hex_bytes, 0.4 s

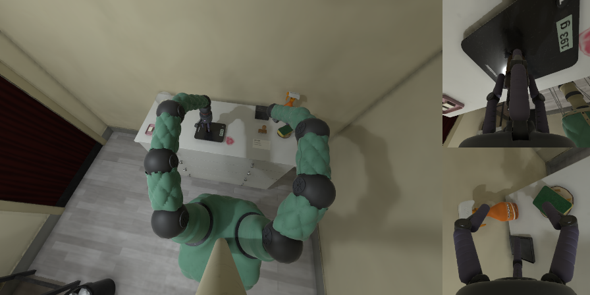R 450 775 651, 66 64 39, 16 39 -91, 94. L -100 877 638, 0 100 0, 99 0 -17, 53. Camera 946, 0 88 47, 100 0 0

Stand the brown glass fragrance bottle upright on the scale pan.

7FE7FE80080080080013D7FE7F980B80280A7FF382
